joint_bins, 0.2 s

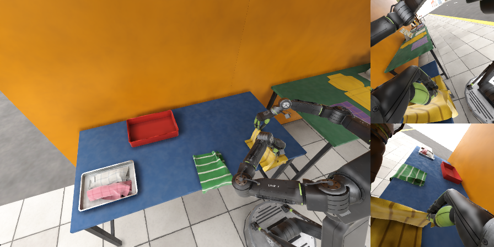R joints 76 19 -79 68 100 -54 -24, 557 31 977, -12 16 -98, 41 91 9, 0, tips 15 39 125, 20 51 126, 5 53 125, -13 47 121, -27 49 110. L joints 56 45 -65 114 97 -64 -28, 353 60 964, -17 -11 -98, -3 99 -10, 0, tips 15 -41 123, 23 -52 126, 5 -50 124, -13 -47 122, -27 -49 110. Torso joints 473. Base. Camera 45 803 1909, 61 -26 -74, -41 -91 -2

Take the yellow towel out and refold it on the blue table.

122 136 129 133 127 129 122 1 128 128 128 128 128 128 128 128 128 128 128 128 128 128 128 125 117 122 125 114 133 135 0 128 128 128 128 128 128 128 128 128 128 128 128 128 128 128 128 128 128 128
